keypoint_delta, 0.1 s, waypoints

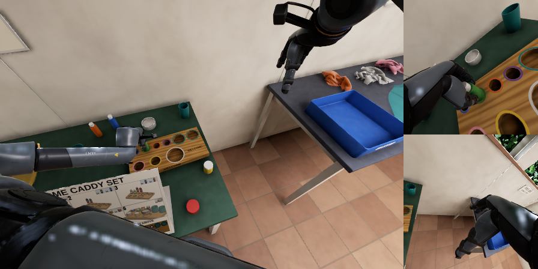R 220 234 382, 0 100 0, 28 0 96, 96, tips 17 -13 122, 29 106 123, 6 107 125, -18 107 121. L -289 653 453, 1 100 0, 36 0 -93, 25, tips 17 -26 123, 25 -67 125, 6 -67 124, -13 -42 57. Base. Head 16 52. Camera 731, 0 79 62, 100 0 0

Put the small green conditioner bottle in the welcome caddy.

R501499499t500500500 L500501500495499513505499486t501489498i500505498m500504499r500501500 B500500500 E501499
